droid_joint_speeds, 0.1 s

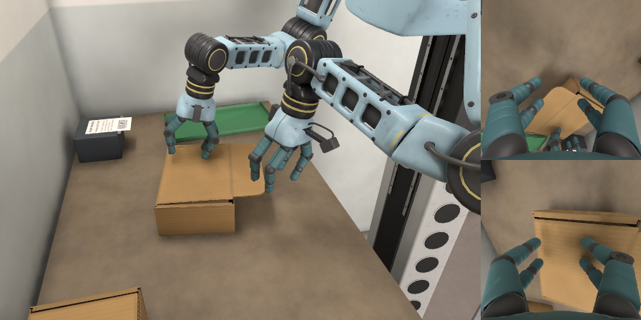R joints 14 4 -38 93 4 -91 -142, 453 -48 106, 24 0 -97, -97 -1 -24, 57, tips 18 -37 131, 19 37 131, -19 38 131, -19 -37 131. L joints 2 42 -53 137 15 -94 -78, 283 130 145, 22 -2 -98, 77 62 16, 54, tips 19 35 131, 19 -35 131, -19 -35 131, -19 35 131. Torso joints 818. Base. Camera 393 693 554, -7 -83 -55, -100 8 -1

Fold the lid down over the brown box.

[0.00, 0.00, 0.00, 0.00, 0.00, 0.00, 0.00, 0.49, 0.000, 0.000, 0.000, 0.000, 0.000, 0.000, 0.000, 0.000, 0.000, 0.000, 0.000, 0.000, 0.34, -0.47, -0.39, -0.28, 0.06, -0.24, -0.79, 0.44, 0.000, 0.013, 0.000, 0.000, -0.013, 0.000, 0.000, -0.010, 0.000, 0.000, 0.009, 0.000, 0.002, 0.000, 0.000, 0.00]
